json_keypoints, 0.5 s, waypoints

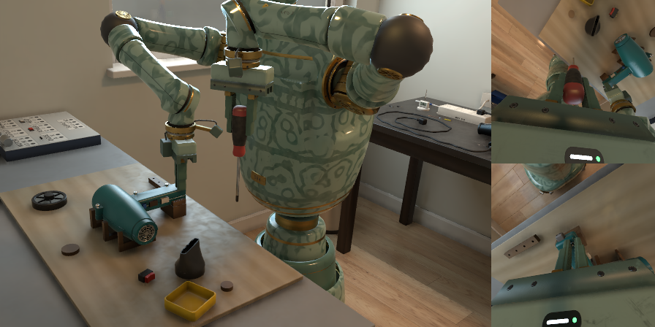R 367 -38 91, 1 0 -100, 28 96 0, 8. L 359 176 291, 0 0 -100, 50 -86 0, 29. Base. Camera 926 902 586, -58 -72 -37, -79 61 4
{"right": {"points": [366.2, -37.8, 211.1, 363.2, -51.5, 91.1, 371.0, -24.8, 91.1]}, "left": {"points": [358.5, 176.3, 410.9, 370.8, 155.1, 291.0, 346.3, 197.2, 290.9]}, "base": [0.0, 0.0, 0.000]}

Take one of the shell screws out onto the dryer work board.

{"right": {"points": [364.7, -39.2, 217.1, 366.0, -52.2, 97.1, 365.7, -27.2, 97.0]}, "left": {"points": [358.6, 176.8, 410.3, 364.0, 167.5, 290.4, 353.3, 185.8, 290.3]}}
